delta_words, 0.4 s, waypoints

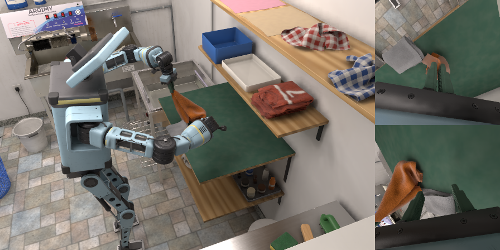R 33 1119 1298, -13 74 66, 16 67 -72, 56. L -144 996 1539, 12 99 3, 47 -8 88, 5. Base. Camera 2092, -3 64 77, 100 5 0

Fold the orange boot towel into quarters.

R right 0 tipaway 0 L left 36 down 24 away 5 ccw 6 tipright 2 open 1 B500500500
